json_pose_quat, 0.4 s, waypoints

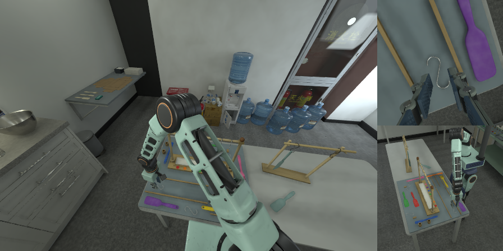R 291 395 825, -2 0 -100, -99 14 2, 30. Base. Camera 2 148 1600, 73 13 -67, 17 -98 0
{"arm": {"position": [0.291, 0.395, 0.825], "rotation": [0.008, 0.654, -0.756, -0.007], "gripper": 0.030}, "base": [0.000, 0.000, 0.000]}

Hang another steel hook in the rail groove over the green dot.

{"arm": {"position": [0.289, 0.405, 0.785], "rotation": [0.008, 0.657, -0.754, -0.007], "gripper": 0.022}}
